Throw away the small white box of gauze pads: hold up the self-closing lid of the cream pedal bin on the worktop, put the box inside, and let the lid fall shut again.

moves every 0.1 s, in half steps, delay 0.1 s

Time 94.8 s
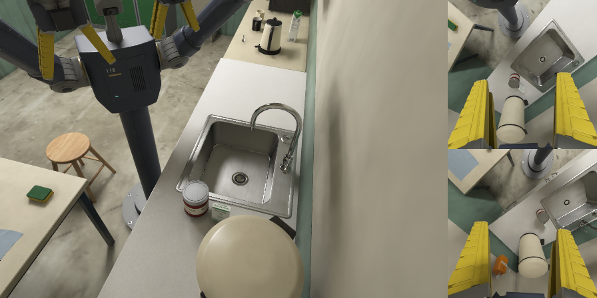C548 R419585393500600500582500557110e346566416 L464595467500600500582500557110e521571521

hold
R504506499500496500500 L504504493498498499500
R513518498500490500497 L511510485496492499494
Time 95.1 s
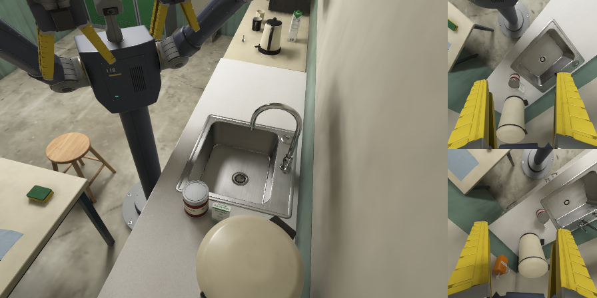C548 R419585393500600500581500558110e346566415 L464595467500600500582500558110e521571521

R526534496499480497500 L525520468494484498500
R539552495499470496491 L536530450492476498485
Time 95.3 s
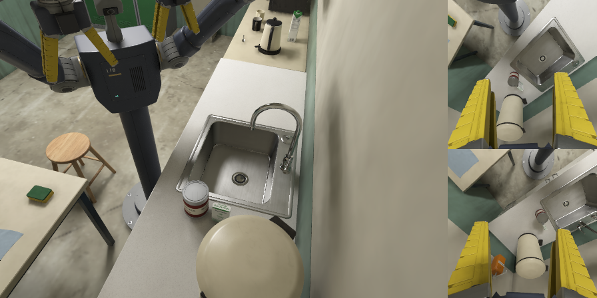C548 R420587393500600500579500562107e346566415 L465597465500600498579501561104e522572521

R551568491499456496500 L550540432486464498500
R562582490497440495492 L561550418478450497470
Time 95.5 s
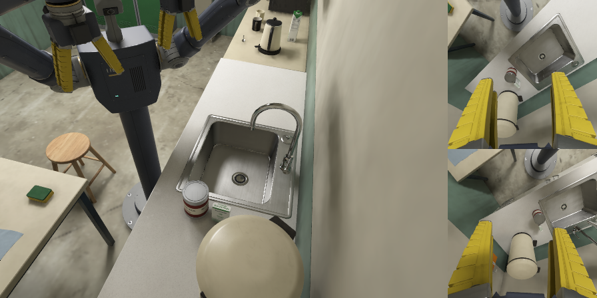C548 R427596392502600499566499575101e349573408 L471602456502600493570503572090e525576518

R568584490495432494500 L566554414473440498500
R566578491494428492490 L567552412470434501464
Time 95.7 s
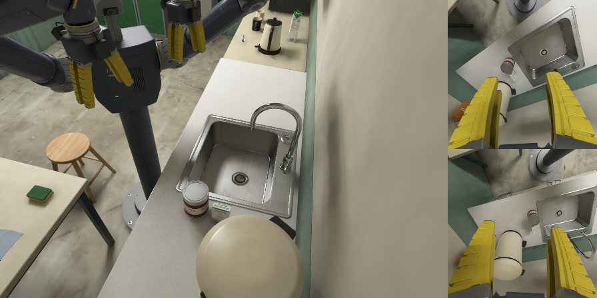C548 R434605391504600498545500589094e353578403 L479608447505599485552510585072e529581516

R561572492494426492500 L566550414468432503500
R559570491492426493490 L565548418465432506471
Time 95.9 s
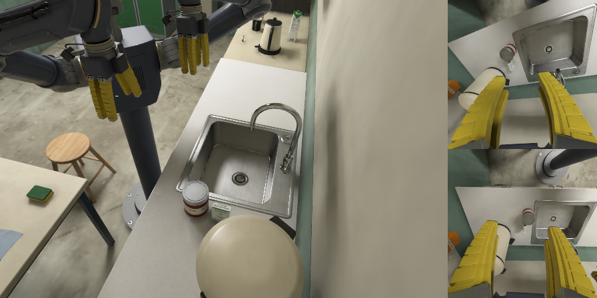C548 R441613390507600498518501598085e356583399 L486613438509597476529520593048e532586514

R557566490492428493500 L562546423464434510500
R555564492490428493492 L558544426462434514472
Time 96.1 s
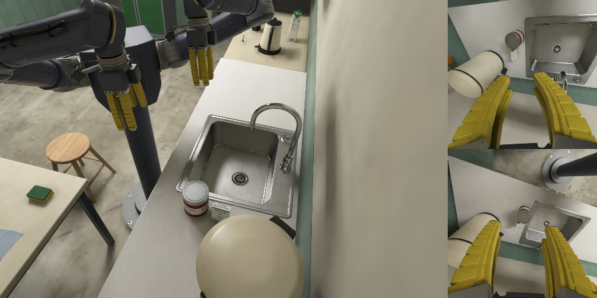C548 R447620389510599497491504599078e359588396 L492618429513593467504533594031e536592512

R553562491489428495500 L557542425459436517500
R553560491487428494493 L556540427458438521485
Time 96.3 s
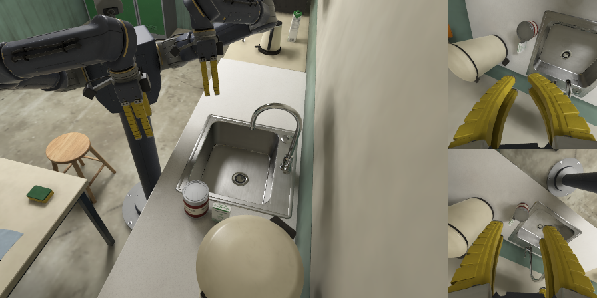C548 R453627388513599496464508593071e363592394 L498623421517589457480546587015e539598510

R552560493487428494500 L558542428457440524500
R550560493487428494496 L556542427456442526491
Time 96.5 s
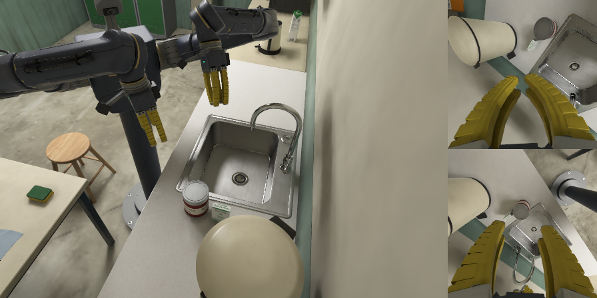C548 R459634387516599496440513579065e366596392 L505627413520583448457555572005e543605508

R550558493485428495500 L556542427456444528500
R552558493483428495497 L556542427455446532500e525588479
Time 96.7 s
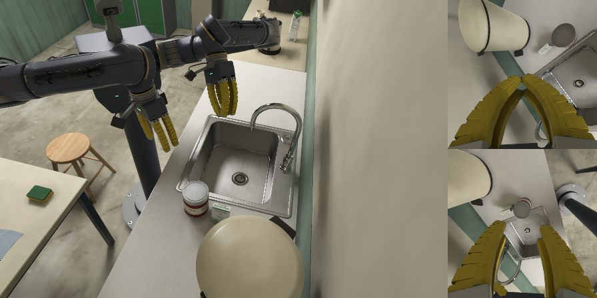C548 R464640386519598495421518559062e369600390 L511632405523577440438559552000e546613506

R550558493482428497500 L557544425454450534500
R551560491482428497500 L560546422453452536500
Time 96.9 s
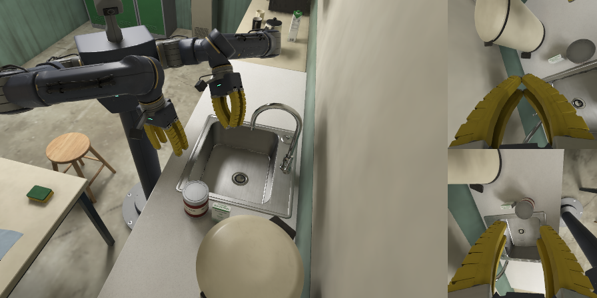C548 R470646385521598494409522534060e373604389 L517637397526570433422556529000e548623504

R550562493480430496500 L560546420452454540500
R550562493480430496500 L561548416450456541500
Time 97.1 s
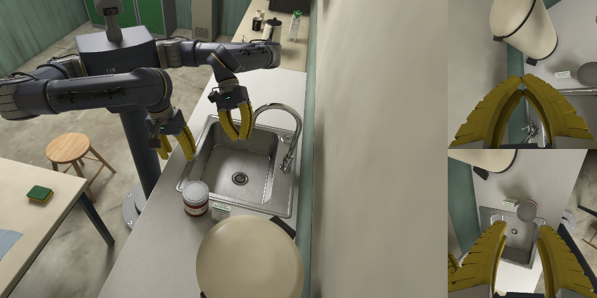C548 R476653384524597493403524507060e376608389 L523642389528562427412547505000e549633501

R550562493478430495500 L563554411450460541500
R553566491478430497500 L565558405452466542500
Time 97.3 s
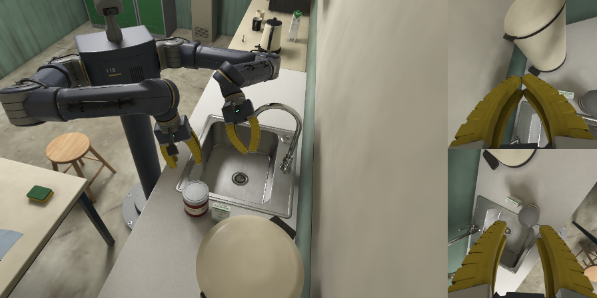C548 R480658384526596493404525486060e378611388 L528646381530555422407536489000e550639499

R551570491476430497500 L563558404457472537500
R552574493476430497500 L560558406463478532500e477588459
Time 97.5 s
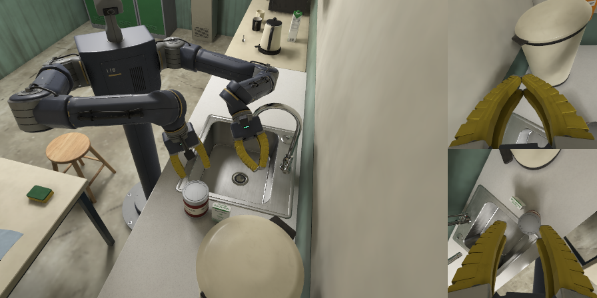C548 R487668383529595492415522453060e383617388 L537654368532546417405514471000e547656493

R553580491474430496500 L552554413472484523500e476556461
R491484503504514499500 L504498501499498502500
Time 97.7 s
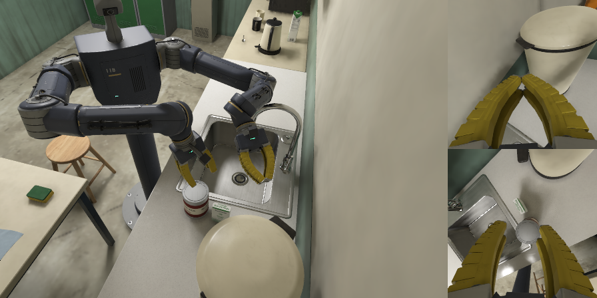C548 R491674382532594492426519436060e385620388 L537655366533544416406511469000e547658492

R465448506516546501500
L499500497500500500500
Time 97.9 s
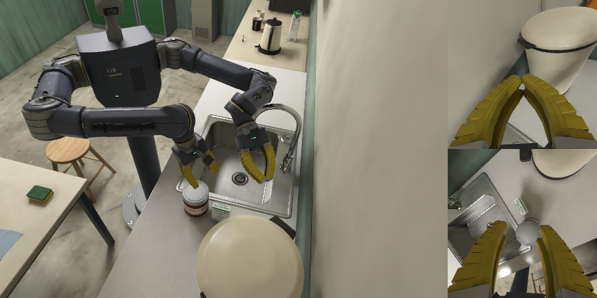C548 R488669382531595491419522446060e384619388 L538655366533545417406510469000e547658491

hold
hold
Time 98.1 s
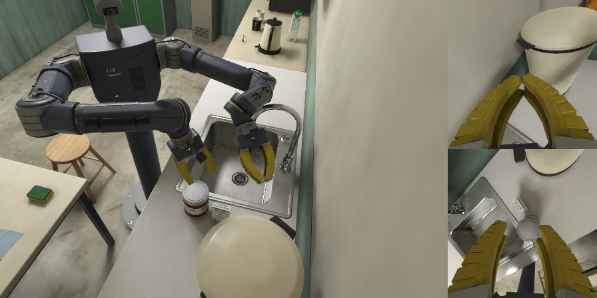C548 R489670383530595492418522447060e384619387 L538655366533544416406510469000e547658492

L497498501
Le503480505
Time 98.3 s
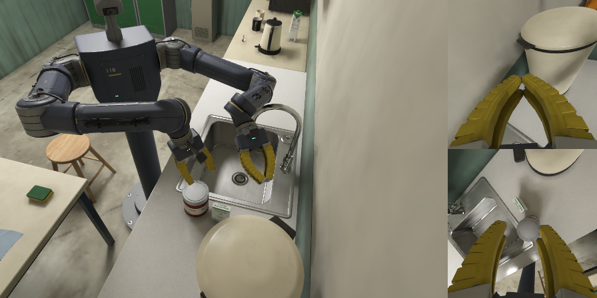C548 R488670383531595492418522447060e384619387 L538655366533544416406510469000e547658491

Le506470508
Le506472508
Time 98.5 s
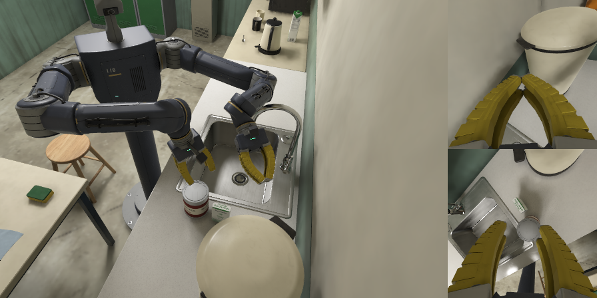C548 R488670383530595492418522447060e384619387 L538655366533544416406511468000e547656492

L500502500
hold
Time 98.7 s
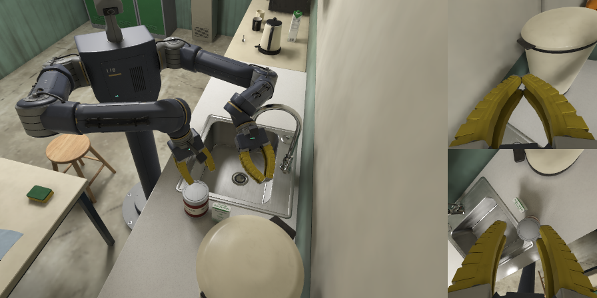C548 R488670383530595492418522447060e384619387 L538655366533544416406510468000e548653493

hold
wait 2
Le502474507
